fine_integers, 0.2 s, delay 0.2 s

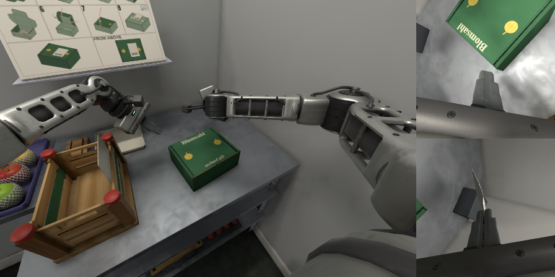R 629 -265 198, 86 -26 -44, 49 17 85, 0. L 584 -48 160, -3 -59 -81, -60 66 -46, 0. Base. Head -24 41. Camera 117 -34 504, 68 -31 -66, -41 -91 0
62882,-26450,19778,14585,14833,5974,7,58423,-4802,15971,8707,-26506,8493,0,0,0,0,-4214,7224

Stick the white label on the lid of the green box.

55356,-20679,19601,15234,14146,5135,9,58429,-4792,16007,8709,-26509,8501,1,0,-1,5,-4214,7224
